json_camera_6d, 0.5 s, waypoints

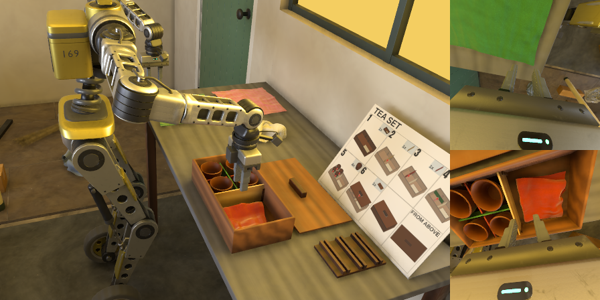R 43 87 1151, -7 84 53, 37 52 -77, 34. L -292 -284 1750, -7 84 53, -93 14 -34, 32. Base. Camera 803, 7 -84 -53
{"right": {"position": [0.043, 0.087, 1.151], "rotation": [0.928, -0.143, 0.343, 0.366, 0.519, -0.773], "gripper": 0.034}, "left": {"position": [-0.292, -0.284, 1.750], "rotation": [0.362, 0.519, -0.774, -0.930, 0.143, -0.339], "gripper": 0.032}, "base": [0.000, 0.000, 0.000]}

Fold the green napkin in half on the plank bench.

{"right": {"position": [0.022, -0.014, 1.265], "rotation": [0.695, -0.340, 0.633, 0.715, 0.415, -0.563], "gripper": 0.034}, "left": {"position": [-0.251, -0.289, 1.764], "rotation": [0.348, 0.522, -0.779, -0.935, 0.136, -0.327], "gripper": 0.032}, "base": [0.000, 0.000, 0.000]}
